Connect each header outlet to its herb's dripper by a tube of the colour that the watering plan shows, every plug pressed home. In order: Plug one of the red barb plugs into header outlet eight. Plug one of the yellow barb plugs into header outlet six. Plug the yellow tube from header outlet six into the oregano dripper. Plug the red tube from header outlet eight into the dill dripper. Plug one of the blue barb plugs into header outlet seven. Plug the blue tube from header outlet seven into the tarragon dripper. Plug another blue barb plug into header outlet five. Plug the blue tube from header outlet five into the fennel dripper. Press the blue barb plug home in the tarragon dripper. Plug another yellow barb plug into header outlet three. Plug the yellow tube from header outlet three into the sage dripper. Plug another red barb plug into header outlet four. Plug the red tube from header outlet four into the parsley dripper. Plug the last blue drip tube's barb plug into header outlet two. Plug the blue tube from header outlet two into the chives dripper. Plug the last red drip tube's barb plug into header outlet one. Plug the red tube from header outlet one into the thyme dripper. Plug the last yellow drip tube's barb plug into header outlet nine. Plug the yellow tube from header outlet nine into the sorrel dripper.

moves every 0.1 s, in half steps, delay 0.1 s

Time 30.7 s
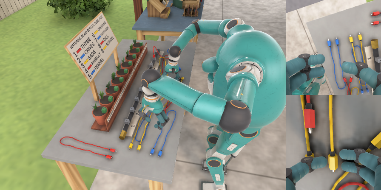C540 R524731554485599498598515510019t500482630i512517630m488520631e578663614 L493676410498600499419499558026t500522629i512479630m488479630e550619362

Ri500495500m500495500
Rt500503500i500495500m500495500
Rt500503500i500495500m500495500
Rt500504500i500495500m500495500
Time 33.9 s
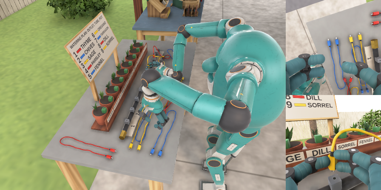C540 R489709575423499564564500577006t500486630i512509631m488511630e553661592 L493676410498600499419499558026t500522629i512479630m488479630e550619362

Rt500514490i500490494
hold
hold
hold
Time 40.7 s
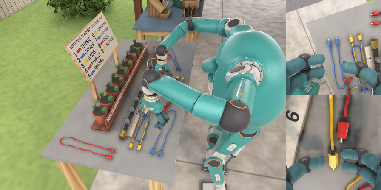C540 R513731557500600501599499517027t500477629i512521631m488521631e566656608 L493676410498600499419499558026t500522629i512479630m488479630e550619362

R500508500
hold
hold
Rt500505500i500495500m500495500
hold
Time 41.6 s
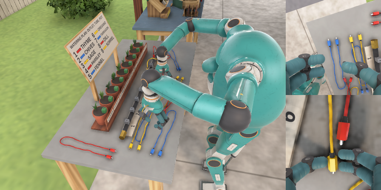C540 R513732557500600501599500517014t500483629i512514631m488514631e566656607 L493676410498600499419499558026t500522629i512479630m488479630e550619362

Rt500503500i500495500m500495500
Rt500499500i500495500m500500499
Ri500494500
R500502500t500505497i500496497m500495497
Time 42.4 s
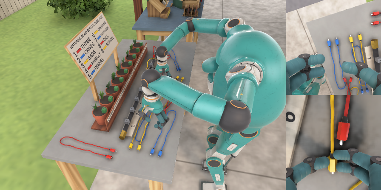C540 R513732557500600501599500517008t500485629i512509630m488511630e566656607 L493676410498600499419499558026t500522629i512479630m488479630e550619362

Rt500505498i500497499m500495499
Rt500503499i500498500m500496500
Ri500498499
R500494500
R497476500500498503500
R492452497500492511500t500504498
R482428492502480523500i500497499m500496498
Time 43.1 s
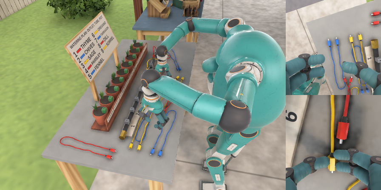C540 R512728557498600500598502518007t500485629i512508630m488510631e567653609 L493676410499600499419499558026t500522629i512479630m488479630e550619362

R473412489506470533500
R465402486512462544500t500506497i500496498m500495497
R455400482516456551500
R445406477521454557500
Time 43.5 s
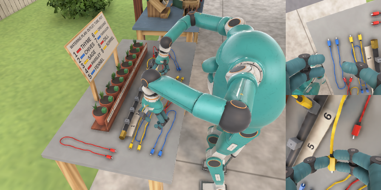C540 R505708555470595503587526542007t500485630i512508631m488510631e570644612 L493676410498600499419499558026t500522629i512479630m488479630e550619362

R434422474528454559500t500507496i500495497m500494497
R421440470534456559500
R410456467538460557500t500508496i500494497m500493497
R402468464542464559500
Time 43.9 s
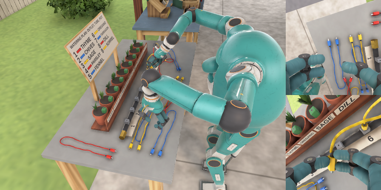C540 R489692549431572505551543574007t500485630i512508631m488510631e566642609 L493676410498600499419499558026t500522629i512479630m488479630e550619362

R396476464547470561500t500509495i500493496m500492496
R396482464551476559500
R397488468551482556500t500510494i500492496e446522441
R404500475547486552500e449520438
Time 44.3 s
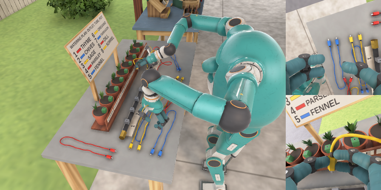C540 R466686541406534507517527595006t500486630i512508631m488510631e555649599 L493676410498600499419499558026t500522629i512479630m488479630e550619362

R416514481540490542500t500511493i500492495m500491495
R435536490529496530500
R452540499521498522500t500512492i500491495m500490495
R470534501511500512500
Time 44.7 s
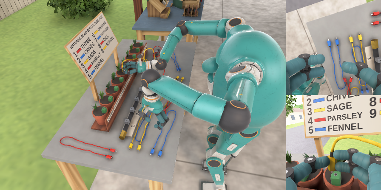C540 R449689537400504506506504600006t500486630i512508630m488510631e549657587 L493676410498600499419499558026t500522629i512479630m488479630e550619362

R484522501506500506500
Rt500514491i500490494m500489494
R500504503
hold
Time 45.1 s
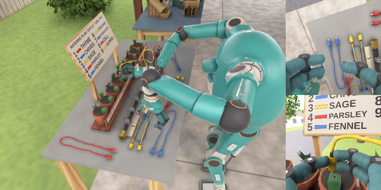C540 R446692537400500506506500600006t500486630i512508630m488510631e548660585 L493676410498600499419499558026t500522629i512479630m488479630e550619362

Rt500515489i500489493m500488493
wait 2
R499502501501500499500t500516488i500488492m500487492
R499506501504500499500
R499506501506500500500
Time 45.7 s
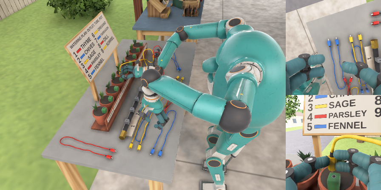C540 R446693538400500506506499600006t500486630i512508630m488510631e548660585 L493676410498600499419499558026t500522629i512479630m488479630e550619362

R499508501506500500500t500518487i500487491m500486491
R499510501
R500514500503500500500
R500518500t500519486i500486491m500485491
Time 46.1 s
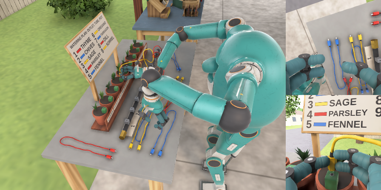C540 R446695538400500506506496600006t500486630i512508630m488510631e548661585 L493676410498600499419499558026t500522629i512479630m488479630e550619362

R500522500
R500528500
R501532501
R501532501
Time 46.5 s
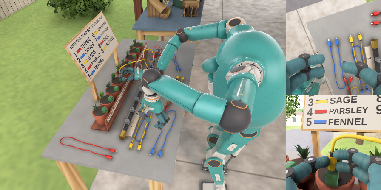C540 R446698538400499506506495600006t500486630i512508630m488510631e548663583 L493676410498600499419499558026t500522629i512479630m488479630e550619362

hold
R501520501m500484490
R501510501
R500508500
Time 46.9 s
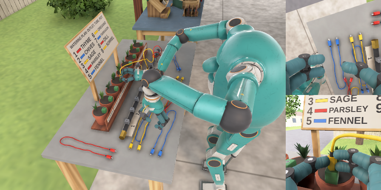C540 R446698538400499506506495600006t500486630i512508630m488510631e548663583 L493676410499600499419499558026t500522629i512479630m488479630e550620362

hold
hold
hold
R499502501500500500500
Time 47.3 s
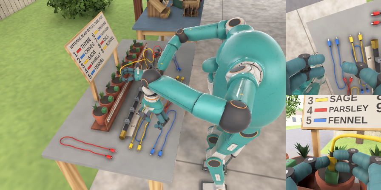C540 R446698538400499506506495600006t500486630i512508630m488510631e548663584 L493676410498600499419499558026t500522629i512479630m488479630e550620362

hold
hold
hold
R500500500
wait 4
Rt500511493i500492495m500491495
Rt500501500i500499500m500499500
Rt500499500i500501500m500501500
Rt500497500i500503500m500503500
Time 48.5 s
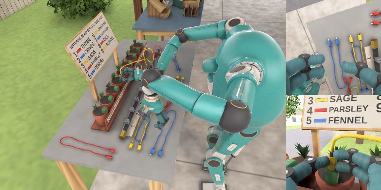C540 R446698538400499506506495600006t500486630i512508631m488510631e548663584 L493676410498600499419499558026t500522629i512479630m488479630e550619362

Rt500496500i500504500m500504500
Rt500493500i500509500m500508500
Rt500491500i500511500m500509500
Rt500496499
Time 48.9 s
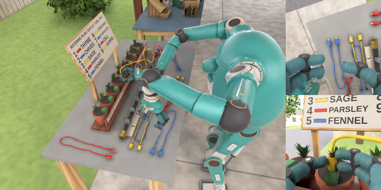C540 R446698538400499506506495600018t500480630i512514631m488516631e548663584 L493676410498600499419499558026t500522629i512479630m488479630e550619362

Ri500505500
Rm500501499
Rt500501500
hold
R506500500500500497500
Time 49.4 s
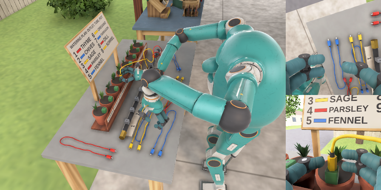C540 R446698538400499506506495600026t500477629i512521631m488521630e548663584 L493676410498600499419499558026t500522629i512479630m488479630e550619362

R518500499499500490500
R533496499496500479500
R548490498495500463500e503430533
R561488500491502450500e499390528
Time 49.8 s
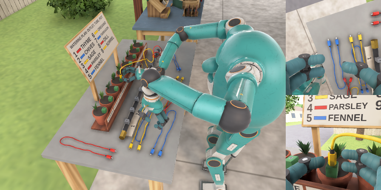C540 R451698538401511506506496600026t500478630i512521631m488521630e549655589 L493676410498600499419499558026t500522629i512479630m488479630e550619362

R569488503480504442500e502364520
R573492513467512440500e515374519
R577490526453526445500e530410532
R578492533443538452500
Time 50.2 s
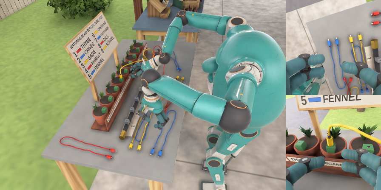C540 R466696540414551506513511599026t500478630i512521631m488521630e553631595 L493676410498600499419499558026t500522629i512479630m488479630e550619362

R577494537439548456500
R575490539440554458500
R577492540444560459500
R575496541450566459500
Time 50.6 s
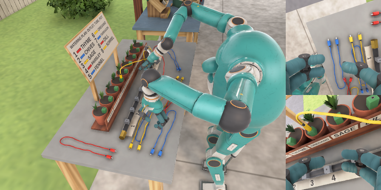C540 R484695548437577504554540575026t500478630i512521631m488521630e563625605 L493676410498600499419499558026t500522629i512479630m488479630e550619362

R571502540454570458500e536498529
R564514535461572457500
R553532532467576457500
R542550526473578457500
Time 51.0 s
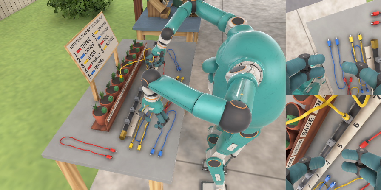C540 R500697556465594503592533523026t500478630i512521631m488521630e568625609 L493676410498600499419499558026t500522629i512479630m488479630e550619362

R533566521480578456500
R526568516488568462500
R518554510494550473500
R511532506498530483500
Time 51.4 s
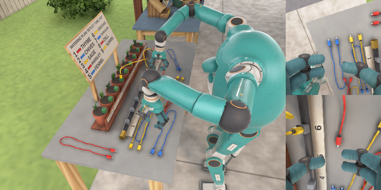C540 R507710560495600500595505468026t500478630i512521631m488521630e564633607 L493676410498600499419499558026t500522629i512479630m488479630e550620362

R504514502500514492500
R500504500
hold
hold
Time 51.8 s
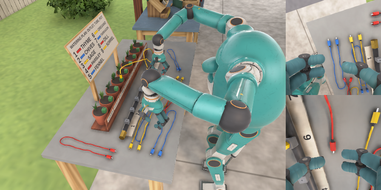C540 R508713560501600500591499459026t500478630i512521631m488521630e563634607 L493676410498600499419499558026t500522629i512479630m488479630e550619362

R499522501499498501500e499504499
R499544501
R500562500501498501500
R500568500501498501500
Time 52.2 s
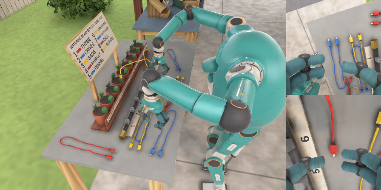C540 R508721560500600500592500460026t500478630i512521631m488521630e562637606 L493676410498600499419499558026t500522629i512479630m488479630e550619362

R500558500
R501540501
R501526501
R500516500
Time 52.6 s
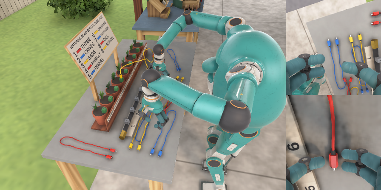C540 R508731560500600500592500461026t500478630i512521631m488521630e561643605 L493676410498600499419499558026t500522629i512479630m488479630e550619362

hold
hold
Rt500504500i500496500m500496500
Rt500505500i500495500m500495500
R500502500i500495500
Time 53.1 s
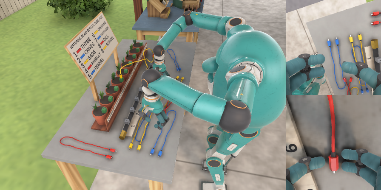C540 R508732560499600500592501460022t500480629i512519631m488519630e561644605 L493676410498600499419499558026t500522629i512479630m488479630e550619362

Rt500503500i500495500m500495500
Rt500503500i500495500m500495500
Ri500495500m500495500
Rt500501500i500495500m500500501
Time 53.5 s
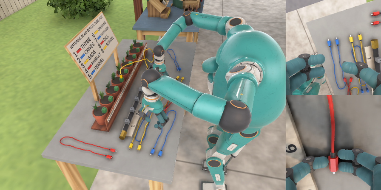C540 R508732560500600500592500461012t500484630i512513631m488514631e561644605 L493676410498600499419499558026t500522629i512479630m488479630e550619362

Rt500498500i500495500m500501500
Rt500503498i500498498m500497498
Rt500510494i500493495m500491495
Rt500512493i500493495m500490495
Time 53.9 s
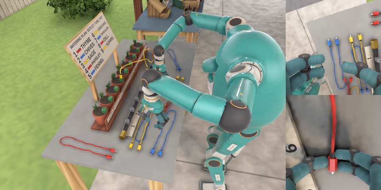C540 R508732560500600500592500461010t500484629i512510630m488513630e561644605 L493676410498600499419499558026t500522629i512479630m488479630e550619362

Rt500512493i500491495m500490495
Rt500510494i500492496
Rt500511494i500492496m500490496
Ri500491496
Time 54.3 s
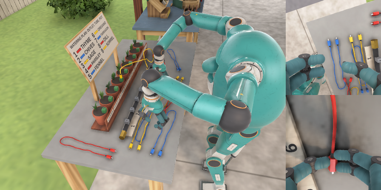C540 R508732560500600500592500461006t500486629i512509629m488511629e561644605 L493676410498600499419499558026t500522629i512479630m488479630e550619362

Rt500512493m500489495
Rt500513492i500490495m500488495
Rt500514491i500489494m500488494
Rt500515491m500487494
Ri500488493
R500498500499498501500t500516490m500486493
R499482501498496504500
R496462504497492508500
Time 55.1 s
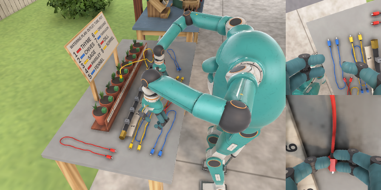C540 R508731560499600499592501461006t500487629i512508630m488511630e562643606 L493676410499600499419499558026t500522629i512479630m488479630e550620362

R490442507492482518500t500514492i500489494m500488494e533464529
R487432510488470531500e553462541
R481428515486458546500t500515490m500487493e575466550
R477426519487450556500t500516489i500487492m500485492
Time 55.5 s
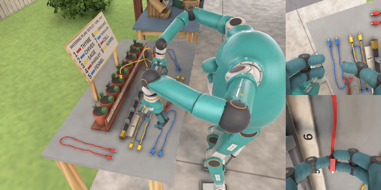C540 R505718562482598491596516477005t500487630i512508631m488511631e573635614 L493676410498600499419499558026t500522629i512479630m488479630e550619362

R475428521496446562500t500518487i500485491m500484491
R471428522504448568500t500519486i500485490m500483490
R466430522515452571500
R461438523527456571500
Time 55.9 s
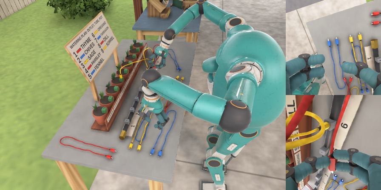C540 R498702566444580476579559513005t500487630i512508631m488511631e591632622 L493676410498600499419499558026t500522629i512479630m488479630e550619362

R456450526538460569500
R448462530548468568500
R441472531558476564500e508566506
R438476531565484560500e494578500
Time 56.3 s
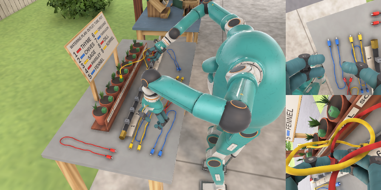C540 R487691572417551477533578553005t500487630i512508631m488511631e596640624 L493676410498600499419499558026t500522629i512479630m488479630e550619362

R436476534574492557500
R434480532579498554500
R433486528579504549500
R436504523575510541500
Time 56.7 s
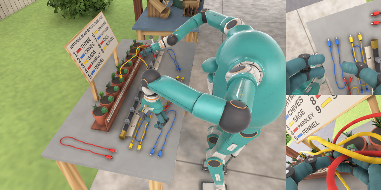C540 R473686579403522492503544590005t500487630i512508631m488511631e590655622 L493676410498600499419499558026t500522629i512479630m488479630e550619362

R440520516563510531500
R449536510546510522500
R463534505528508515500t500519487m500484491
R480526500514504506500t500515490i500488493m500486493
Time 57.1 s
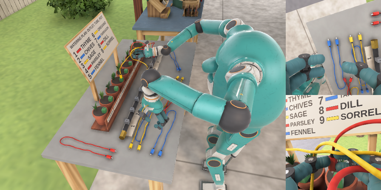C540 R460690583400502505505504600005t500487630i512508631m488511631e581669614 L493676410498600499419499558026t500522629i512479630m488479630e550620362

R492512500506502503500i500489493m500487493
hold
hold
hold
